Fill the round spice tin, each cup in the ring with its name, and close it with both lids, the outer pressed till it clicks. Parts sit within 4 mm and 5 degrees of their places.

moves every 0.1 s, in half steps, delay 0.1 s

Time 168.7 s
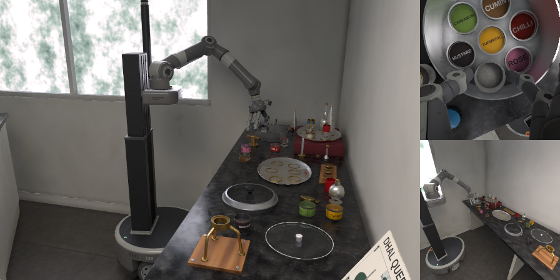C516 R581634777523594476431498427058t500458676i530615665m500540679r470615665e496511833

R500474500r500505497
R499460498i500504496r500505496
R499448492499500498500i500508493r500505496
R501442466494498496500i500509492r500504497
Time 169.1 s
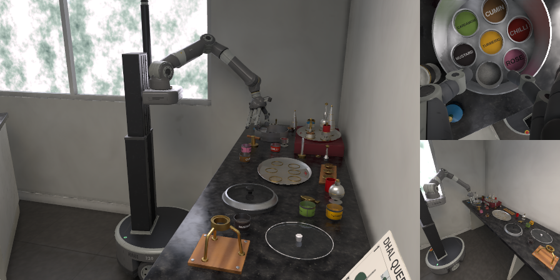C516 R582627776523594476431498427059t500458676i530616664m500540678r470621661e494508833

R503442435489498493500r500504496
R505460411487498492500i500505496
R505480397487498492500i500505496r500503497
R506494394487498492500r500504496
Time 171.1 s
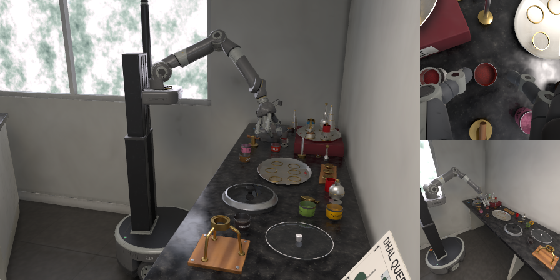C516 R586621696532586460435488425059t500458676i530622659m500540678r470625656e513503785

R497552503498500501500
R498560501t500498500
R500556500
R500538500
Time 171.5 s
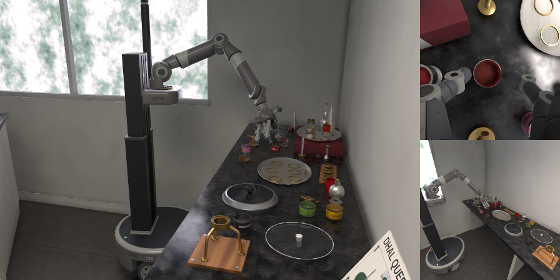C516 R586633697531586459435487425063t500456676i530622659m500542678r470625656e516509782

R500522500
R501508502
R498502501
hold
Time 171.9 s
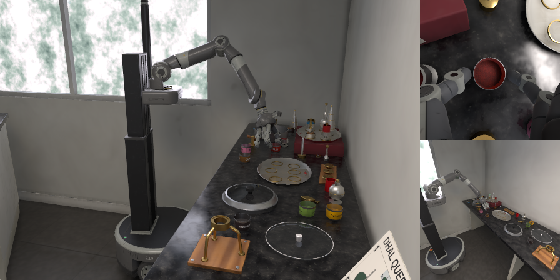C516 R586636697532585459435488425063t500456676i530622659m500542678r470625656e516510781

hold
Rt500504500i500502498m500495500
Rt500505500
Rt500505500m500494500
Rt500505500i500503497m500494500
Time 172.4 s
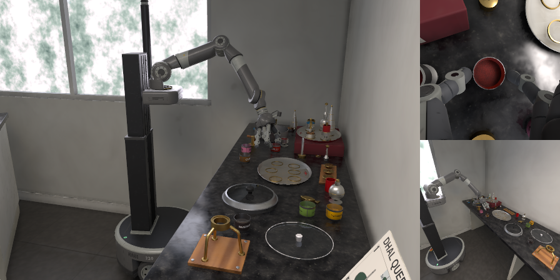C516 R585636697532585459435488425056t500459676i530621660m500538679r470625656e516510780

Rt500505500m500494500
Rt500505500m500494500
Rt500502500m500496499r500499501
Rt500504499i500501499m500492498r500494505
Rt500505498i500497503m500491497r500493506
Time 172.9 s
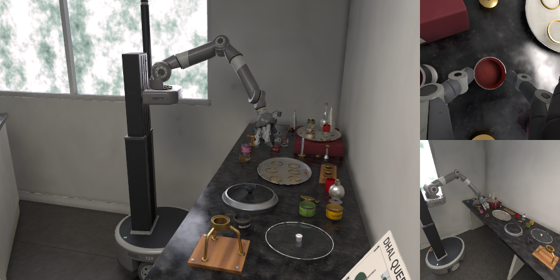C516 R585636697532585459435488425049t500462676i530621661m500534679r470624658e516510780

R500496500t500506499i500494505m500491498r500493506
R500488500i500494505r500492506
R500466500i500494504r500492506
R501442504500502500500i500496503r500492506
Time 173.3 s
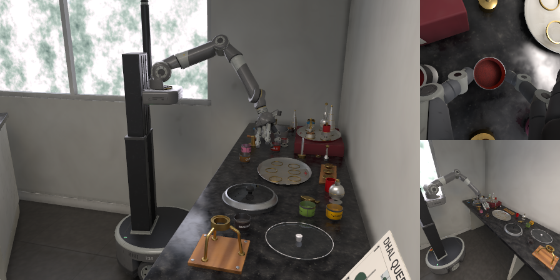C516 R585634697531586459435487425048t500462676i530615665m500533678r470615664e516509781

R503430520502514499500i500497502r500492505e487492568
R502430537501530502500i500496503r500492505e491520603
R504446562499538503500i500497502e491548622
R506464578498538501500r500495503e487562621
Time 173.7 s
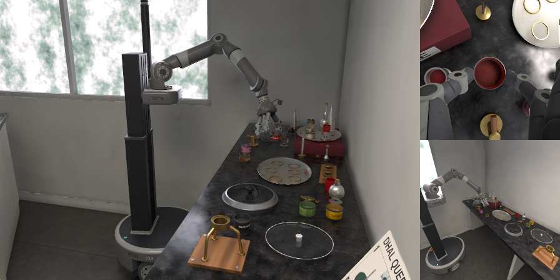C516 R586619702525586455425488435048t500462676i530610669m500533678r470606671e513508794

R507480587498538501500e486574606
R505488589498538501500
R508496590499538503500i500499500r500498501
R508500590501538502500
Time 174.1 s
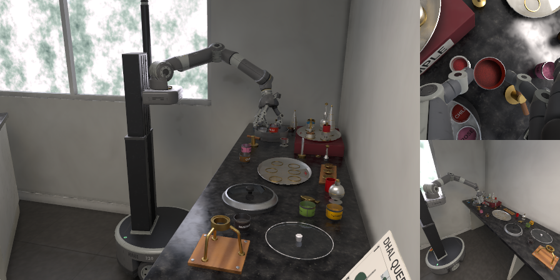C516 R587615721512586450410488459048t500462676i530609670m500533678r470602673e510521817

R505504589500538500500i500498501
R505504587500538500500i500495502r500498500
R505506581501534502500
R504510566501530502500i500495503
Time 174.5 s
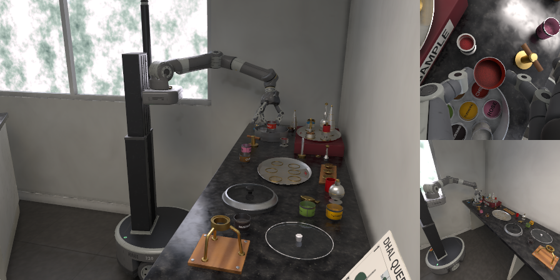C516 R588615741497586448402488487048t500462676i530605671m500533678r470600674e508533826

R503516546501522502500i500497502
R503520527501516502500
R499514511
R499506503
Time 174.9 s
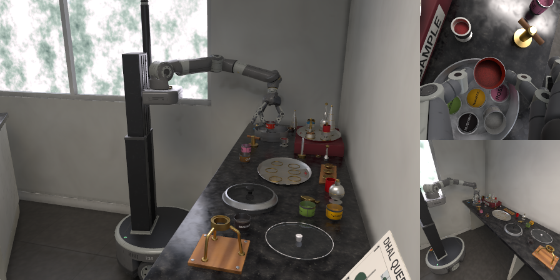C516 R588618750488585449401487502048t500462676i530601674m500533678r470599673e509539826

hold
hold
R503526501
R503552503500502500500t500505499i500501499m500493499r500503499
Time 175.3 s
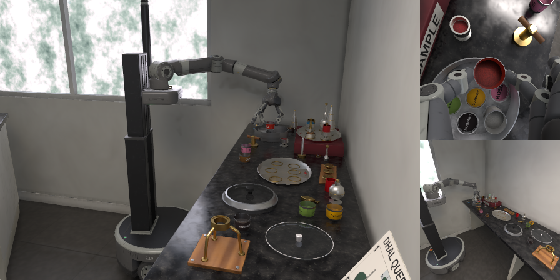C516 R588619750488586450401487502048t500462676i530601674m500533678r470599673e509539826

R501560502i500504498m500494499r500505498
R498556501t500504499i500506496m500495499r500507497
R498542501i500507496r500506497
R500526500i500506496r500506497
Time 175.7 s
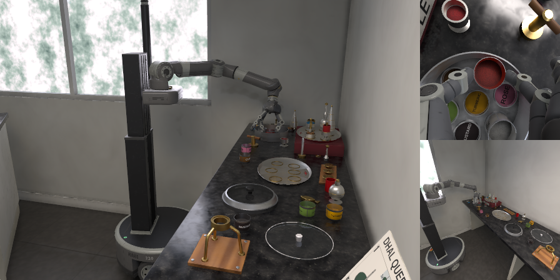C516 R588632751487586450401487503049t500462676i530606671m500534678r470607670e510547824

R500514500i500506497m500495499r500505497
R500508500t500503499i500505497r500504497
Rr500503497
Ri500502498r500503498
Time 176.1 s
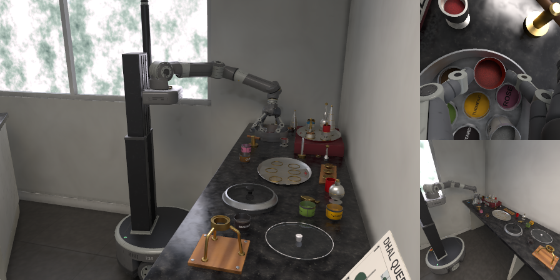C516 R589635751488586450401487503049t500462676i530612667m500534678r470611667e510549824

R500500500i500502498r500503498
hold
Rt500502499m500497499
R499500498t500501500i500500501m500499500
R499502498t500499500i500499501m500501500r500499500
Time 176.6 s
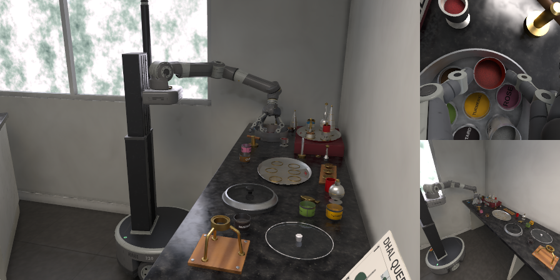C516 R589635751488586450401487503050t500461676i530615665m500534678r470614665e510549824

Rt500498500m500502500
Rt500496500m500503500
Rt500495500m500504500
R500498500t500497500i500503498m500505500r500503498
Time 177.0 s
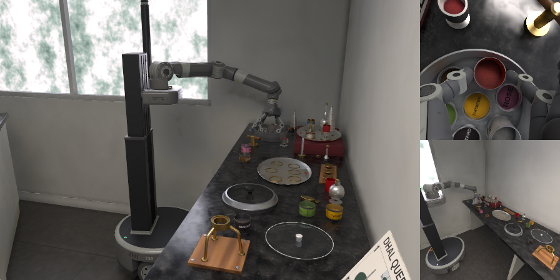C516 R589635750488586450401487503054t500459676i530613666m500537679r470613666e510549824

R500486500t500499500i500507495m500503500r500506496
R500472500i500509493r500509494
R498458501500498500500i500508493r500507494
R496448495500496500500i500506495r500505496
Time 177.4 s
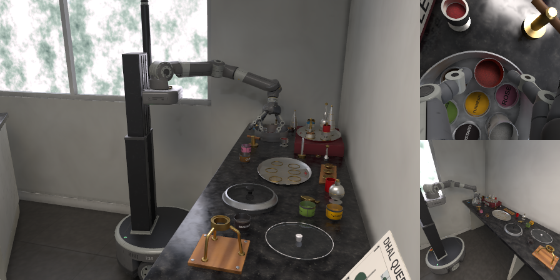C516 R589631750488586450401487502059t500457676i530620661m500540679r470621660e510547824

R486434473499488498500r500502498
R473430446499478498500r500505496
R459446423500476500500e482440515
R452470409500476500500r500503497e490448501
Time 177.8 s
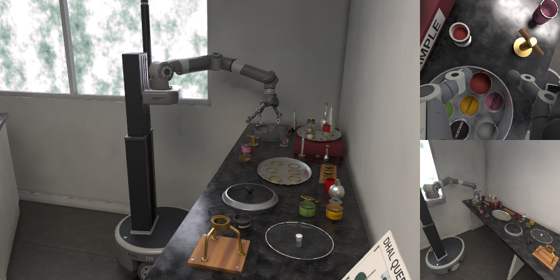C516 R584617742495586449401489490059t500457676i530625657m500540679r470623658e507536828

R451488401499474498500e496446489
R449496401499474498500
R447498402499476498500
R449498401499476498500
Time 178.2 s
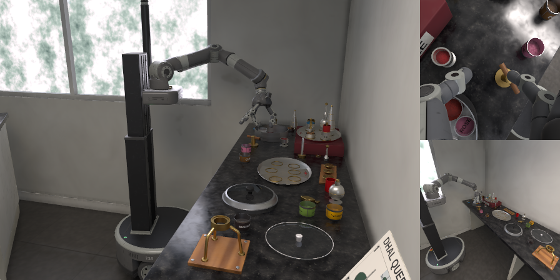C516 R573615721506586449405489471059t500457676i530624657m500540679r470625656e506523825

R449500401500476500500
R449500401502474499500
R452500402501476497500
R453500408501478497500e494422377
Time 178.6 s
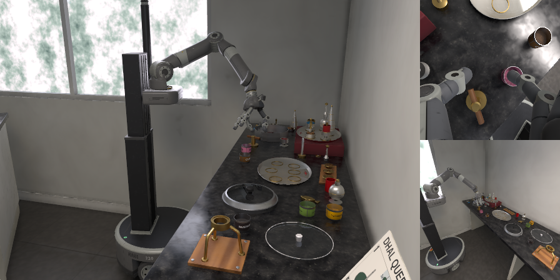C516 R562615699516586452412490453059t500457676i530624657m500540679r470625656e508505807

R457498418499478498500e489440388
R461498425499480498500e484452393
R462498426502480499500e481460395
R462500426502480499500e472464389
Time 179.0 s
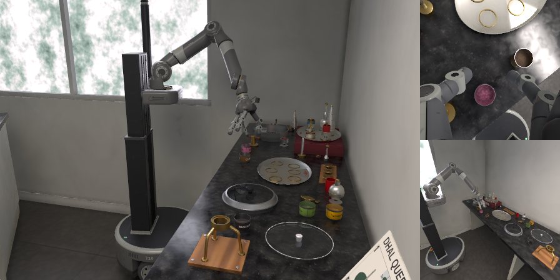C516 R552615679525586456422491438059t500457676i530624657m500540679r470625656e504489776

R464500428500482500500e466468389
R464504428500482500500e467480397
R465512430501480497500e477496409
R468520439501482497500e489512425
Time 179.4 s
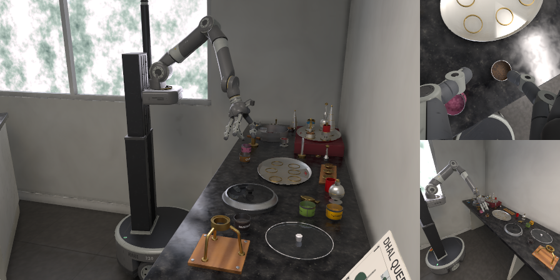C516 R544616663532586461432492427059t500457676i530624657m500540679r470625656e498484753

R479526458500486500500
R491526480500490500500
hold
hold
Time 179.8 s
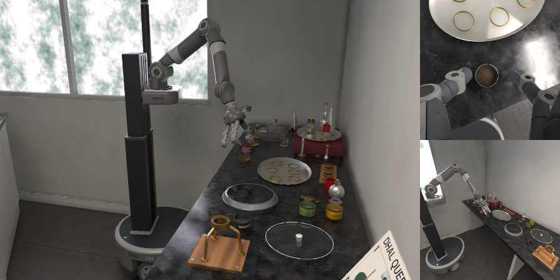C516 R541621657535586463437493422059t500457676i530624657m500540679r470625656e498488746

R498498501
hold
R500510500t500498500m500503499
R498534501
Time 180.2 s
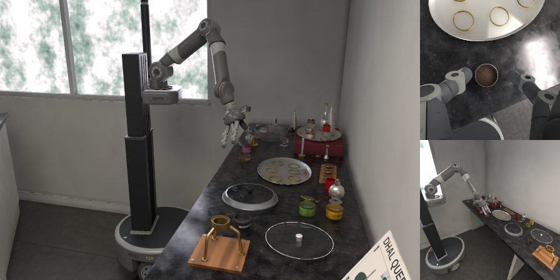C516 R541621657535586463437493423059t500457676i530624657m500540679r470625656e498488746

R496554501
R498558501m500501500
R500550500
R500532500
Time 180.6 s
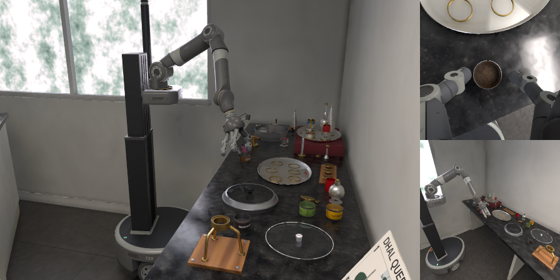C516 R540632657535586464437493422064t500456676i530624657m500543678r470625656e503495744

R500516500
R501506502
hold
hold
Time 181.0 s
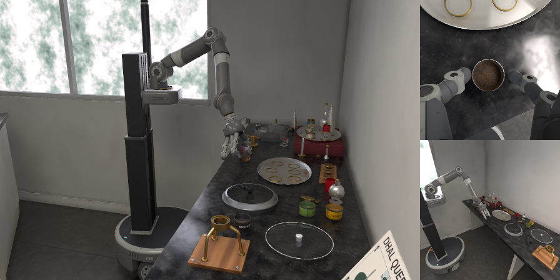C516 R540636657535586463437492423064t500456676i530624657m500543678r470625656e506500744

hold
Rt500505500m500495500
hold
Rt500505500m500495500
Rt500505500m500495500
Rt500505500m500495500
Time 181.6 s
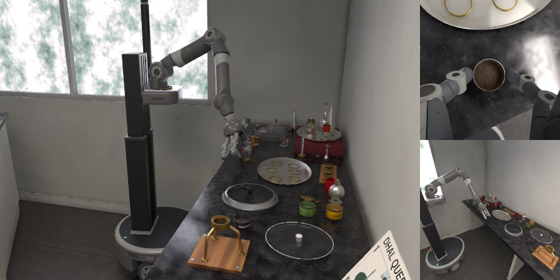C516 R540636657535586463437493423056t500459676i530624657m500539678r470625656e506500744

Rt500505500m500495500
Rt500501500m500498500r500499501
Rt500503499i500498502m500494499r500496504
Rt500504499i500494505m500492498r500493506
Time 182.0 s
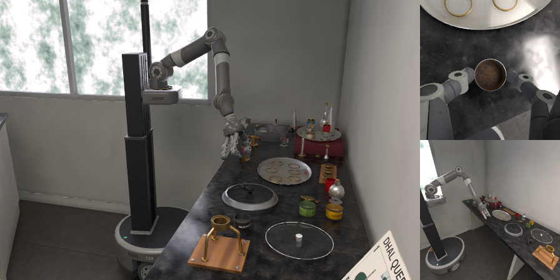C516 R540636657535586463437493423051t500462676i530624658m500536678r470624657e506500744

R500496500t500506499i500492506m500491498r500493506
R500484500i500492506r500492506
R500460500i500492506r500492506
R502438506i500492505r500492506
